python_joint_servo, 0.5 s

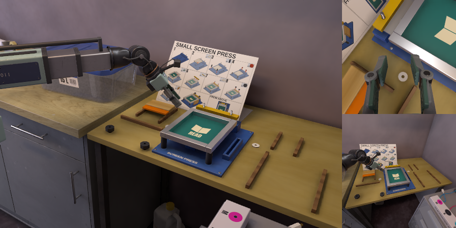R joints 39 92 79 81 -11 -54 -159, 622 -500 118, 39 -50 -77, -82 -57 -4, 40. Torso joints 681. Base. Camera -400 -1052 644, 78 44 -45, 51 -86 4
arm.servo_j([0.672, 1.606, 0.079, 0.081, -0.192, -0.940, -2.770])
arm.gripper.move(0.040)
torso.move(0.681)
base.move(0.000, 0.000, 0.000)

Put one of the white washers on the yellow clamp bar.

arm.servo_j([0.675, 1.526, 0.065, 0.067, -0.162, -0.855, -2.879])
